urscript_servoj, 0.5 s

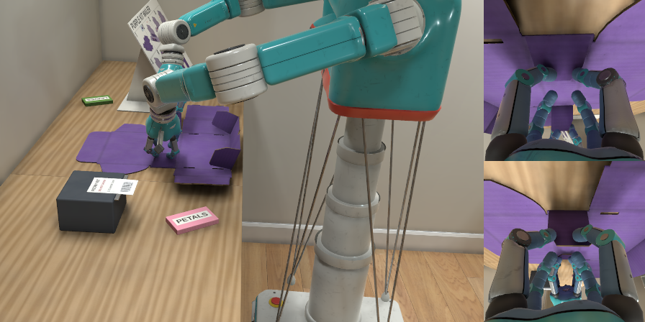R joints 69 32 -75 73 -84 58 88, 519 -59 866, -1 43 -90, -75 59 29, 32, tips 0 -23 123, 23 0 123, 0 22 123, -23 0 123. L joints 69 39 -85 80 -86 46 98, 508 96 827, 7 -43 -90, 67 69 -27, 31, tips 0 22 123, 21 0 123, 0 -22 123, -23 0 123. Torso joints 481. Base. Camera 282 1343 1433, 2 -89 -45, -100 -5 6
servoj([1.2105, 0.5659, -1.3153, 1.2688, -1.4696, 1.0140, 1.5350]) # right
rq_move(191) # right
set_thumb([0.000, -0.023, 0.123]) # right
set_index([0.023, 0.000, 0.123]) # right
set_middle([0.000, 0.022, 0.123]) # right
set_ring([-0.023, 0.000, 0.123]) # right
servoj([1.1990, 0.6768, -1.4858, 1.3977, -1.5056, 0.7967, 1.7086]) # left
rq_move(193) # left
set_thumb([0.000, 0.022, 0.123]) # left
set_index([0.021, 0.000, 0.123]) # left
set_middle([0.000, -0.022, 0.123]) # left
set_ring([-0.023, 0.000, 0.123]) # left
set_torso([0.481])
set_base([0.000, 0.000, 0.0000])

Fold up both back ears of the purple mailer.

servoj([1.2054, 0.3962, -1.3449, 1.1130, -1.5031, 0.9686, 1.5415]) # right
set_index([0.021, 0.000, 0.123]) # right
set_middle([0.000, 0.023, 0.123]) # right
set_ring([-0.022, 0.000, 0.123]) # right
servoj([1.1881, 0.6693, -1.4867, 1.3861, -1.5009, 0.7921, 1.6965]) # left
rq_move(176) # left
set_thumb([0.000, 0.030, 0.125]) # left
set_index([0.033, 0.000, 0.127]) # left
set_ring([-0.023, 0.000, 0.124]) # left
set_base([0.000, 0.000, 0.0002])
